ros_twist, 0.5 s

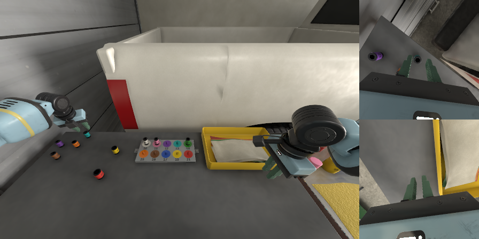R 393 -296 128, -1 0 -100, 100 0 -1, 15. L 663 516 68, 28 12 -95, 41 -91 1, 36. Base. Head 0 40. Camera 201 0 515, 77 0 -64, 0 -100 0

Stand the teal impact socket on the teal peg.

right_twist: {linear: {x: 0.000, y: 0.000, z: 0.000}, angular: {x: 0.00, y: 0.00, z: 0.00}}
right_gripper: {position: 0.015}
left_twist: {linear: {x: 0.002, y: 0.004, z: -0.050}, angular: {x: 0.00, y: 0.00, z: 0.00}}
left_gripper: {position: 0.036}
cmd_vel: {linear: {x: 0.000, y: 0.000}, angular: {z: 0.000}}
head: {pan: 0.00, tilt: 0.00}
